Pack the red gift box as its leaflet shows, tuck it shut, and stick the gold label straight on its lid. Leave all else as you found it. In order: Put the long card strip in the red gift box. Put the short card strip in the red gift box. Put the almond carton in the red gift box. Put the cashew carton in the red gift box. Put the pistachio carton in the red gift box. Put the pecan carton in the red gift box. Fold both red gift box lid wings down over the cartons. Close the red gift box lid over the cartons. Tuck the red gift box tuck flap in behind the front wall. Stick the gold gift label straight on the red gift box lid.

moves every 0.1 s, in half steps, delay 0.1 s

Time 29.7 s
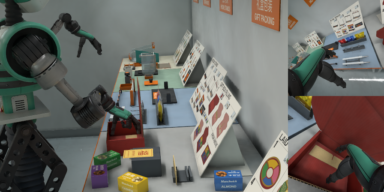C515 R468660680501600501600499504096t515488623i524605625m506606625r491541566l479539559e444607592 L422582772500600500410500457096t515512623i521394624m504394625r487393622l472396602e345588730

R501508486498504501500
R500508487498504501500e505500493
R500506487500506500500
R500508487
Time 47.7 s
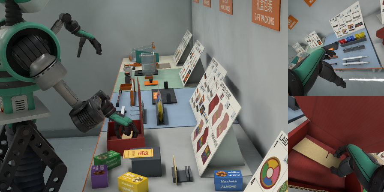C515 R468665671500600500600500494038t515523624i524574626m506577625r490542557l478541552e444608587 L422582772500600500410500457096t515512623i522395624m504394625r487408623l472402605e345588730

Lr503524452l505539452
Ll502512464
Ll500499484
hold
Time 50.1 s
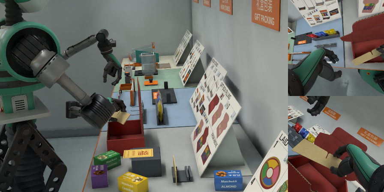C515 R461637676563569535561428533038t515523624i524574626m506577625r490542557l478541552e455602577 L452611720463590475424456453034t515478624i524429625m507429625r490460566l479461560e372585732

R496502501509486485500 L539560414489494514500
R498502501505494493500 L530562419490496513500
L518554434492498512500
L508540455495498507500
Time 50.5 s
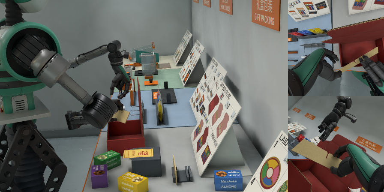C515 R460637677567557547547418533038t515523624i524574626m506577625r490542557l478541552e456601576 L460622703455583467431444455034t515478624i524428625m507429625r490460566l479461560e384590724

L500524477497498503500
L498510491
hold
L500500500
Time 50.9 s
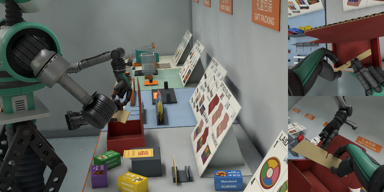C515 R460637677567557547547418533038t515523624i524574626m506577625r490542557l478541552e456601576 L461628696452580464433440455034t515478624i524428625m507429625r490460566l479461560e386592721

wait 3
L497502500t500495500i500504500m500505500
L495508497499500498500
L492516493499500496500i500504500
L491522492498502494500t500496499m499502499
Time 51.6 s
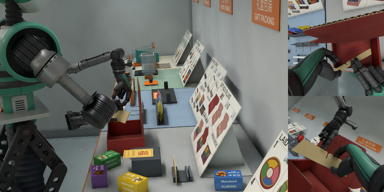C515 R460637677567557547547418533038t515523624i524574626m506577625r490542557l478541552e456601576 L461629696453580464433441456027t515474624i524431625m507433625r490460566l479461560e385593721

L488524492t500499500m499500500
L487524490
L487522490
L490518490
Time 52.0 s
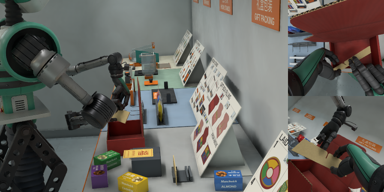C515 R460637677567557547547418533038t515523624i524574626m506577625r490542557l478541552e456601576 L458634694454581463431442457024t515472624i524433625m506434625r490460566l479461560e382595721

L493512495
L495508497
hold
hold
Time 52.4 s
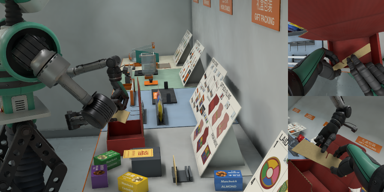C515 R460637677567557547547418533038t515523624i524574626m506577625r490542557l478541552e456601576 L457637693455581463431442457024t515472624i524433625m506434625r490460566l479461560e380596721

L500500500
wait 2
Lt500495500i500504500m501505500
hold
Lt500495500i500505500m500505500
Lt500496500i500505500m500505500
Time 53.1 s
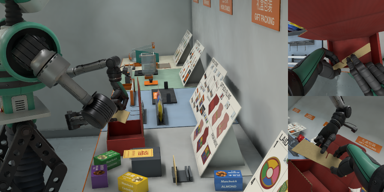C515 R460637677567557547547418533038t515523624i524574626m506577625r490542557l478541552e456601576 L457637693455581463431442457017t515469624i524436625m507437625r490460566l479461560e380596721

Lt500496500i500505500m500505500
Lt500496500i500505500m500505500
Lt500496500i500505500m500505500
Lt500495500i500505500m500505500
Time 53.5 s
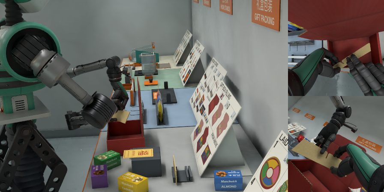C515 R460637677567557547547418533038t515523624i524574626m506577625r490542557l478541552e456601576 L457637693455581463431442457006t515464624i524442625m506443625r490460566l479461560e380596721

Lt500495500i500505500m500505500
Lt500498499i500501499m500502499
Lt500494498i499502499m499503498r500500498l500500498
Lt500494497i499501499r500500497
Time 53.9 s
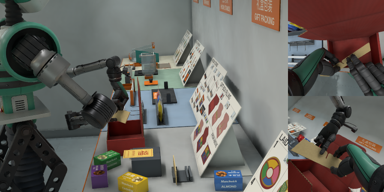C515 R460637677567557547547418533038t515523624i524574626m506577625r490542557l478541552e456601576 L457637693455581463431442457000t515462625i524447626m507447626r490460566l479461560e380596721

Lt500492497i499503499m500504498r500500497l500500497
Lt501493498r500500497
Lr500500497l500500498
Ll500499498
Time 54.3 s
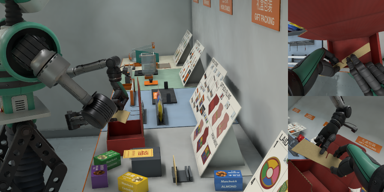C515 R460637677567557547547418533038t515523624i524574626m506577625r490542557l478541552e456601576 L457637693455581463431442457000t515461624i523447625m507447626r490460563l479460557e380596721

hold
Lr500499498l500499498
Rt501500500i500500499m500501500r500500502l501500502
Rt500493500i500505500m500503500r500497504l501498503
Rt500489500i500508500m500505500r500499505l500499504
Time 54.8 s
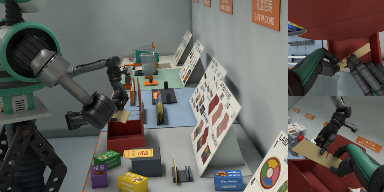C515 R460637677567557547547418533038t515523624i524574625m506577625r490542558l478541553e456601576 L457637693455581463431442457000t515461624i523447625m507447626r490459559l478459554e380596721

Rt500490500r500499503
Rt500494500i500504500r500500502l500500502
Rr500500502l500500502
Rr500500502
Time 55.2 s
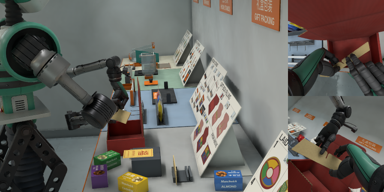C515 R460637677567557547547418533055t515512624i524582625m506582625r490540563l478540557e456601576 L457637693455581463431442457000t515461624i523446625m507447626r490459559l478459553e380596721

Rr500500502l501500502
Rr500500502
hold
R496496495
R491490492
R481484487
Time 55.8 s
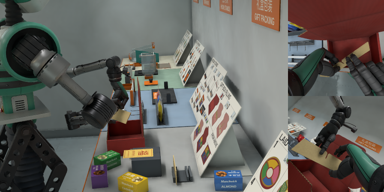C515 R460637677567557547547418533056t515511624i524582625m506582625r490541566l479540559e456601576 L457637693455581463431442457000t515461624i523446625m507447626r490459559l478459553e380596721

R475478482498502501500
R474476462496506508500
R478474438493512516500e504496463
R487478418488520523500e504494451
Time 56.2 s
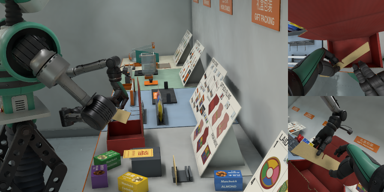C515 R455633671566561544551420533056t515511624i524582625m506582625r490541566l479540559e456601573 L457637693455581463431442457000t515461624i523446625m507447626r490459559l478459553e380596721

R495482409484524528500
R501484409481526531500e484506436
R509482418480526529500e470514434
R524480431477526526500e465518444 L502500499502502496500t500493498i500502500m499505498r500499500
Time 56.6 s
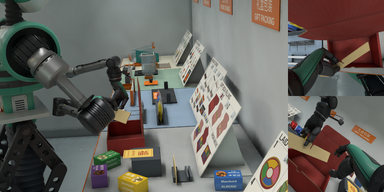C515 R454629652558577526570436532056t515511624i524582625m506582625r490541566l479540559e455601561 L457637693454581463431442457000t515461624i523446625m507447626r490459559l478459553e380596721

R542480438476526525500e471512454 L503500497504506492500
R555484435475524526500e487498459 L503502495506512485500
R564490427475524526500e504480458 L505502491509516480500
R572496421478522523500e513468453 L507502489510520477500
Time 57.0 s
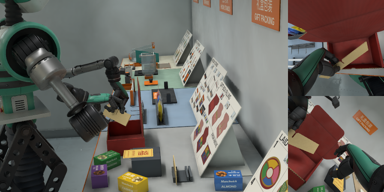C515 R462627638545589503585456527056t515511624i524582625m506582625r490541566l479540559e450603551 L458637693459585468425449459000t515461624i524446626m506448625r490458559l478459553e379596721

R575502418479522522500e515460449 L507502489511522476500
R578508419482520522500e513458446 L507504489511522476500
R579508420484518521500e510454446 L507504487511520476500
R579514420487516519500e506454447 L508508488511520476500
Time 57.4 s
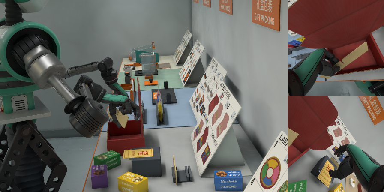C515 R477628621529594485595474519056t515511624i524582625m506582625r490541566l479540559e453595540 L459638691470593481412465468000t515461624i524446626m506448625r490458559l478459553e374596722

R581518422487516516500e504454451 L511508486511520473500
R580522424488514517500e502456458 L515512483511522473500
R582524426490514516500e502458465 L518512481511522476500
R582530426491512515500 L519514479510520477500
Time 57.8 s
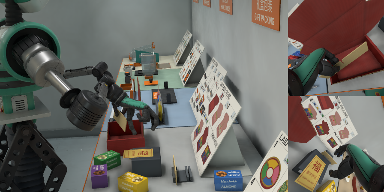C515 R493632605515595474599488511056t515511624i524582625m506582625r490541566l479540559e454586530 L463640688485599493403484480000t515461624i524446626m506448625r490458559l478459553e370597723

R584534429492510512500 L519514479510518477500
R582540433493510511500 L515510483508514481500
R580546440495508509500 L510506490506510488500
R571558450496506508500 L505504496i499503499m500503499
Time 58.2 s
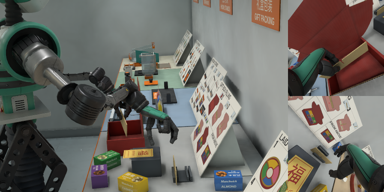C515 R510640591504595468600497504056t515511624i524582625m506582625r490541566l479540559e454580525 L467643685499600500400499491000t515461624i524446626m506448625r490458559l478459553e368598722

R558564463
R531556485498502501500
R507540502
R495520509
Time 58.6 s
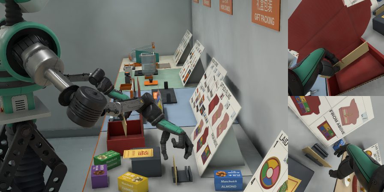C515 R519651584499594466600501501056t515511624i524582625m506582625r490541566l479540559e454582527 L467643684500600501400500492000t515461624i524446626m507447626r490458559l478459553e367598722

hold
hold
hold
hold
L501500502499502496500
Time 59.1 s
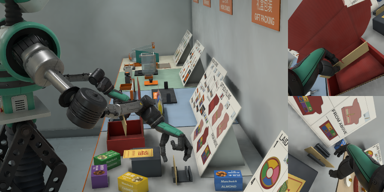C515 R519653585500594466600500501056t515511624i524582625m506582625r490541566l479540559e454584529 L467643684500600500400500492000t515461624i524446626m507447626r490458559l478459553e367598722

L501504502499506493500
L501512502498510488500
L503522500499514486500
L501536502498510488500
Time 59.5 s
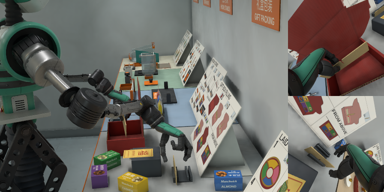C515 R519653585500594466600500501056t515511624i524582625m506582625r490541566l479540559e454584529 L468644685504600500400504496000t515461624i524446626m507447626r490458559l478459553e365598723

L501546502
R500500500 L500552500
L502550499
L499546498
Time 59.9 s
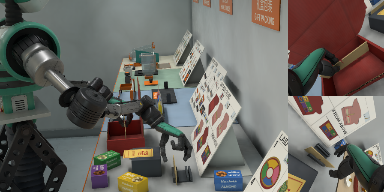C515 R519653585500594466600500501056t515511624i524582625m506582625r490541566l479540559e454584529 L468653685509600499400509500000t515461624i524446626m507447626r490458559l478459553e363599721

L499540498
L498530501
L500520500t500494498m499504497
L500512500
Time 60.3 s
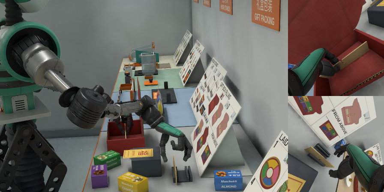C515 R519653585500594466600500501056t515511624i524582625m506582625r490541566l479540559e454584529 L468661685509600499400509500000t515461624i524446626m507447626r490458559l478459553e363602719

hold
L500502500
hold
hold
hold
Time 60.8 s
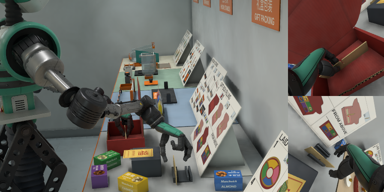C515 R519653585500594466600500501056t515511624i524582625m506582625r490541566l479540559e454584529 L468663685509600499400509500000t515461624i524446626m506448625r490458559l478459553e363602718

hold
L500500500498500501500
L501500502m500503499
L501502502498500501500
L501502502498500501500
hold
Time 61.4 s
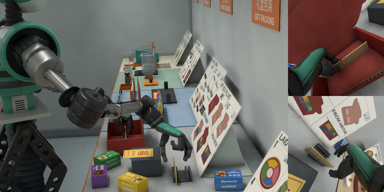C515 R519653585500594466600500501056t515511624i524582625m506582625r490541566l479540559e454584529 L468663685509600498400509500000t515461624i524446626m506447625r490458559l478459553e363602718

hold
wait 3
Lt500497499i500502499m500502499
Lt499500500i500501500m500501500
Lt500501500i500499500m500499500
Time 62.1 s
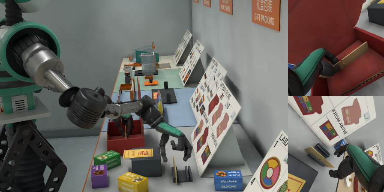C515 R519653585500594466600500501056t515511624i524582625m506582625r490541566l479540559e454584529 L469663685508600497400508500000t515462624i524446626m507447625r490458559l478459553e363602718

Lt500501500i500498500m500498500
Lt500502500i500497500m500497500
Lt500503500i500497500m500497500
Lt500508500i500491500m500491500r500500502l500500502
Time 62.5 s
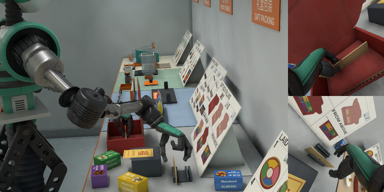C515 R519653585500594466600500501056t515511624i524582625m506582625r490541566l479540559e454584529 L468663685508600497400508500004t515464625i524444626m507445626r490458559l478459553e363602718

Lm500491500r500502503
Lr500502504
Lr500502503l500500502
Lr500500502
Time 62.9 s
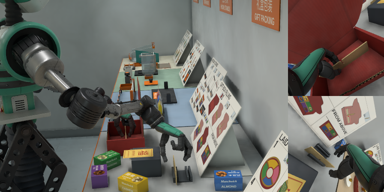C515 R519653585500594466600500501056t515511624i524582625m506582625r490541566l479540559e454584529 L468663685508600497400508500020t515471625i524435626m507436626r490460563l478459555e363602718

Lr500500502
Lr500499502l501502503
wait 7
R500502500t500506500i500494500m500495500 L500492500t500505500i500496500m500495500
R499504498t500512500i500489500m500489500 L500482500t500510500i500490500m500490500
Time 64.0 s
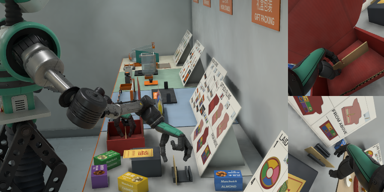C515 R519653585500594466600500501056t515511624i524582625m506582625r490541566l479540559e454584529 L469663685508600497400508500021t515471625i524435626m507435626r490459566l479461559e363602718

R499508498t500512500i500488500m500488500 L500468500t500511500i500489500m500489500
R500510497t500511500m500489500 L498456501
R500514500t500502500i500495500m500495500 L497444503
R500514500t500503500i500496500m500497500 L495438509e500474526
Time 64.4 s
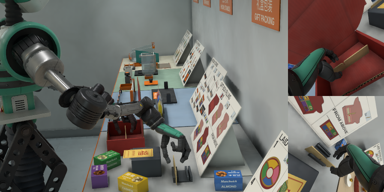C515 R519654585500594466600500501031t515524624i524570625m506569625r490541566l479540559e454584529 L468658685508600497400508500043t515482625i524424626m507424626r490459566l479461559e363601720

R499516498i500498500 L488430523500502503500
R500516497t500505499i500497499m500497499r500500498l500500498 L479422538501502504500
R500520497t500501500i500499500m500500501r500500501l500499500 L470416552501504504500
R500522500i500501500m500500501r500500501 L465416562501504504500
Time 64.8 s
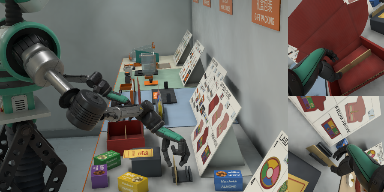C515 R519658585500594466600500501024t515527624i524566625m506566625r490541565l479540559e453585529 L466644689507600498400507500045t515483625i524423626m507423626r490459566l479461559e361594726

R500522500i500501500 L463418569501504504500
R498520501 L460420571
R500514500 L458422572501504504500
R500510500 L457422574499504506500
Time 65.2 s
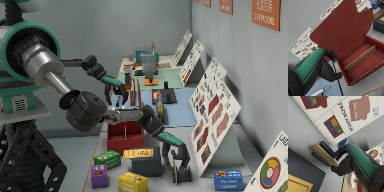C515 R519662585500594466600501501024t515527624i524566625m506566626r490540566l479539559e453587531 L458627702505600499400505503045t515483625i524423626m507423626r490459566l479461559e353580735

L458424575499504506500
L458424575501504504500
L461428573
L463434566500504503500
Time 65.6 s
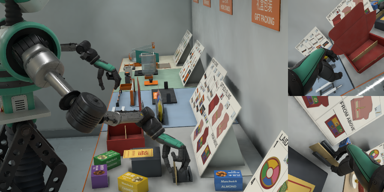C515 R519664585500594466600500501024t515527624i524566625m506566626r490540566l479539559e453588531 L450612717502600499400502506045t515483625i524423626m507423626r490459566l479461559e343563740

L472452551
L482468532500502503500
L491484515
L498494507
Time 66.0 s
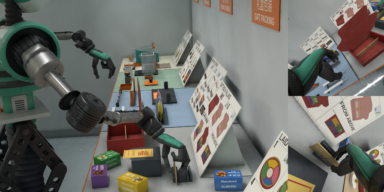C515 R519664585500594466600500501024t515527624i524566625m506566626r490540566l479539559e453588531 L444602727501600500400501508045t515483625i524423626m507423626r490459566l479461559e336551740

hold
hold
hold
Rt500505500i500496500m500494499
hold
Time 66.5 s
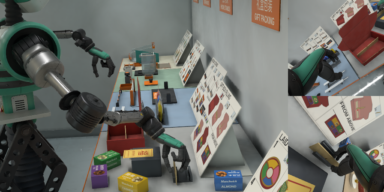C515 R519664585500594466600500501024t515527624i524566625m506566626r490540566l479539559e453588531 L443601728500600500400500508045t515483625i524423626m507423626r490459566l479461559e336551740

Rt500505500i500496500m500494500
Rt500505500i500496500m500495500
Rt500504500i500496500m500495500
Rt500504500i500496500m500495500
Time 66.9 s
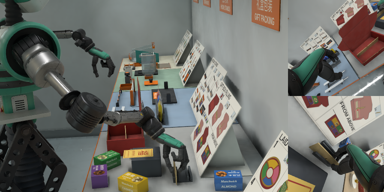C515 R519664585500594466600500501012t515533624i524561625m506559625r490540566l479539559e453588531 L443601728500600500400500508045t515483625i524423626m507423626r490459566l479461559e336551740

Rt500505500i500496500m500495500
Rt500505500i500496500m500495500
Rt500505500i500496500
Rt500500499i500495500m500500499
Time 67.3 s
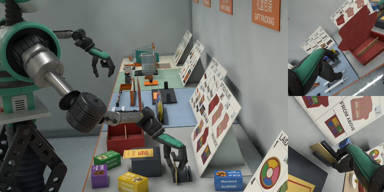C515 R519664585500594466600500501002t515538625i524556625m506553626r490540566l479539559e453588531 L443601728500600500400500508045t515483625i524423626m507423626r490459566l479461559e336551740

Ri500495500m500500499
Rt500507498i499499499m500496498r500500499
Rt501510498m500495499r500500497l501501498
hold
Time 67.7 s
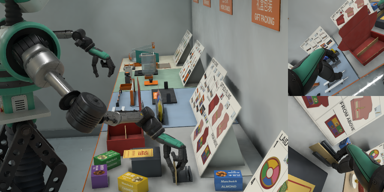C515 R519664585500594466600500501000t515537624i524552626m507553625r490540566l479539559e453588531 L443601728500600500400500508045t515483625i524423626m507423626r490459566l479461559e336551740

Ri500499499r500500497l501500497
Rm499495497r500500497l500500498
R500498500t500507498r500500497l500500498
R500490500
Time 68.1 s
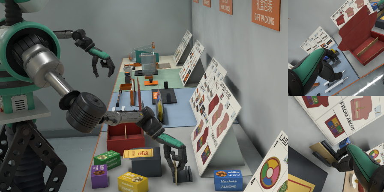C515 R519663585500594466600500501000t515539625i523554625m507553626r490540562l479539556e453588531 L443601728500600500400500508045t515483625i524423626m507423626r490459566l479461559e336551740

R500478500r500501498l500501498e507486492
R502464499
R502452496
R505438493
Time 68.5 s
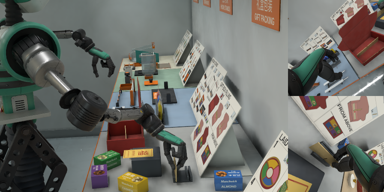C515 R519660585500594466600500502000t515539625i524554625m507553626r490541560l479540554e454586530 L443601728500600499400500508045t515483625i524423626m507423626r490459566l479461559e336551740

R502424496500494500500
R493410501500486500500
R471406516500476500500
R448412532500464500500
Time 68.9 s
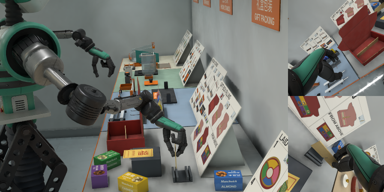C515 R519645584502594466600500506000t515539625i524554625m507553625r490541559l479540554e454579525 L443601728500600500400500508045t515483625i524423626m507423626r490459566l479461559e336551740

R427428549500454500500
R415448561498446501500
R410466570498444501500
R410478576498444501500
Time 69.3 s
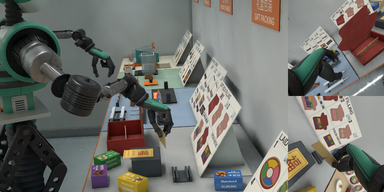C515 R506630593513594468594499535000t515539625i524554625m507553625r490541559l479540554e452571518 L443601728500600499400500508045t515483625i524423626m507423626r490459566l479461559e336551740

R411486580501444502500e504502505
R413494583501444502500
R417498585501446502500
R421504590501448502500
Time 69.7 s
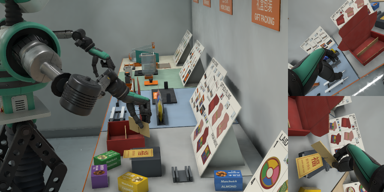C515 R489626609524594475573499568000t515539625i524554625m507553625r490541559l479540554e453571519 L443601728500600500400500508045t515483625i524423626m507423626r490459566l479461559e336551740

R429508594500448500500
R434512597500448500500
R444514599500450500500
R452516603501452502500
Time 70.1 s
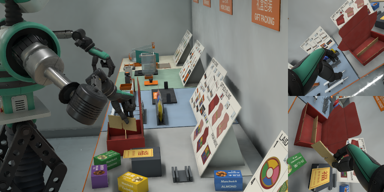C515 R474628628531594485544500590000t515539625i524554625m507553625r490541559l479540554e455582528 L443601728500600500400500508045t515483625i524423626m507423626r490459566l479461559e336551740

R463520607501454502500e526536579
R477524611501458502500
R494528610501464502500
R510532611501468502500t501507498m499494498
